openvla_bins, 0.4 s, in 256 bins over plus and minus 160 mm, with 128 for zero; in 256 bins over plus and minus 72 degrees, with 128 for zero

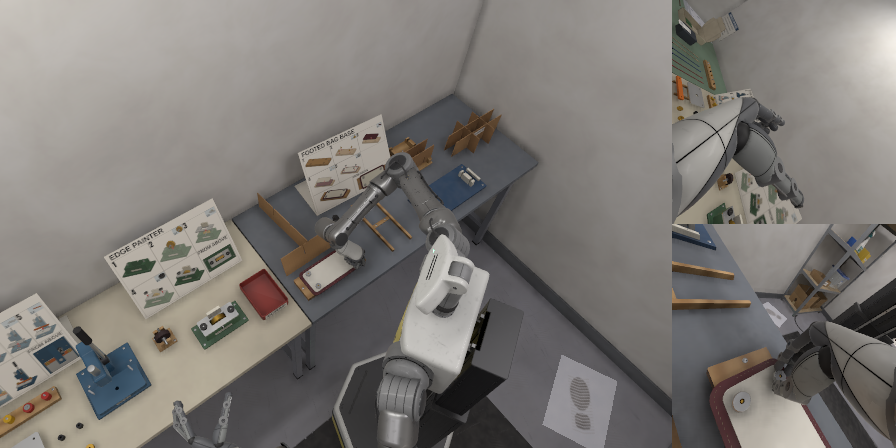R 67 151 1923, -5 54 84, 94 30 -14, 14, tips 16 33 134, 26 63 135, 7 63 135, -11 44 68. L -327 439 1188, -18 -91 37, 98 -14 12, 104, tips 9 10 133, 25 -112 135, 7 -113 135, -11 -113 131. Base. Camera 1735, 4 -54 -84

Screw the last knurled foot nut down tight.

128 128 127 124 173 196 0 128 131 126 128 127 128 128 126 127 128 129 124 128 128 128 128 128 128 255 128 128 128 128 128 128 128 128 128 128 128 128 128 128 128
